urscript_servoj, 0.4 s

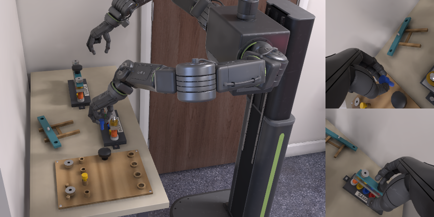R joints 126 75 -124 121 -110 61 -129, 494 -309 214, 0 0 -100, 100 1 0, 35, tips 13 16 105, 19 63 105, 5 63 105, -8 34 55, -18 33 50. L joints 104 31 -115 108 56 -56 78, 541 53 134, 1 1 -100, -97 25 0, 11, tips 13 -27 104, 20 -51 105, 6 -50 105, -8 -34 48, -18 -34 44. Torso joints 706. Base. Camera 666 1125 856, -25 -81 -53, -96 27 4
servoj([2.2013, 1.3132, -2.1633, 2.1199, -1.9242, 1.0569, -2.2467]) # right
rq_move(145) # right
set_thumb([0.013, 0.016, 0.105]) # right
set_index([0.019, 0.063, 0.105]) # right
set_middle([0.005, 0.063, 0.105]) # right
set_ring([-0.008, 0.034, 0.055]) # right
set_little([-0.018, 0.033, 0.050]) # right
servoj([1.8065, 0.5350, -2.0077, 1.8879, 0.9840, -0.9722, 1.3636]) # left
rq_move(221) # left
set_thumb([0.013, -0.027, 0.104]) # left
set_index([0.020, -0.051, 0.105]) # left
set_middle([0.006, -0.050, 0.105]) # left
set_ring([-0.008, -0.034, 0.048]) # left
set_little([-0.018, -0.034, 0.044]) # left
set_torso([0.706])
set_base([0.000, 0.000, 0.0000])

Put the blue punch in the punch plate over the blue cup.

servoj([2.2000, 1.3138, -2.1641, 2.1206, -1.9260, 1.0550, -2.2456]) # right
set_thumb([0.013, 0.015, 0.105]) # right
servoj([1.7668, 0.2521, -1.9364, 1.8459, 0.9739, -1.1245, 1.5661]) # left
rq_move(255) # left
set_thumb([0.014, -0.042, 0.100]) # left
set_index([0.019, -0.044, 0.103]) # left
set_middle([0.005, -0.044, 0.102]) # left
set_ring([-0.008, -0.034, 0.049]) # left
set_little([-0.018, -0.033, 0.044]) # left
set_torso([0.707])
set_base([0.000, 0.000, -0.0003])
